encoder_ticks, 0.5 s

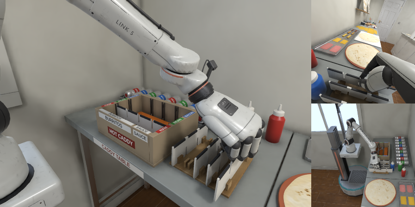R joints 35 16 112 -67 32 106, 549 -428 962, 34 -5 -94, -10 -100 2, 0, tips 21 57 177, 23 78 178, 9 63 93, -14 59 83, -31 58 75. Torso joints 502. Base. Camera 96 -541 1263, 67 64 -36, 69 -73 -1
2451,2231,3323,1290,2414,3255,0,21,57,177,23,78,178,9,63,93,-14,59,83,-31,58,75,502,0,0,2048

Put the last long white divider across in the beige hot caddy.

2449,2145,3255,1451,2526,2996,0,22,64,175,24,71,176,9,63,92,-14,59,84,-30,58,75,502,0,0,2048
